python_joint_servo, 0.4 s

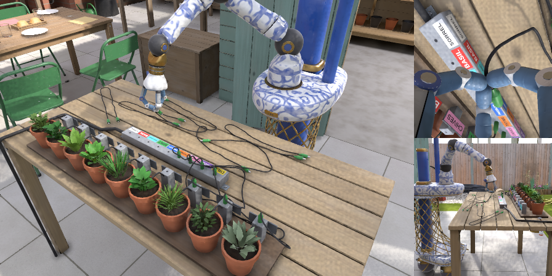R joints 69 52 48 90 -44 46 -130, 522 -328 119, 22 -4 -98, -51 85 -15, 2, tips 0 -4 132, 11 7 132, -8 6 132. Torso joints 561. Base. Camera 1229 480 736, -64 -49 -58, -60 80 -1
arm.servo_j([1.204, 0.902, 0.836, 1.568, -0.767, 0.798, -2.263])
arm.gripper.move(0.002)
arm.move_thumb(0.000, -0.004, 0.132)
arm.move_index(0.011, 0.007, 0.132)
arm.move_middle(-0.008, 0.006, 0.132)
torso.move(0.561)
base.move(0.000, 0.000, 0.000)

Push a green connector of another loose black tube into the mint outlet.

arm.servo_j([1.284, 0.842, 0.918, 1.801, -1.025, 0.403, -2.538])
arm.gripper.move(0.000)
arm.move_thumb(0.000, 0.002, 0.129)
arm.move_index(0.004, 0.003, 0.127)
arm.move_middle(-0.001, 0.001, 0.127)
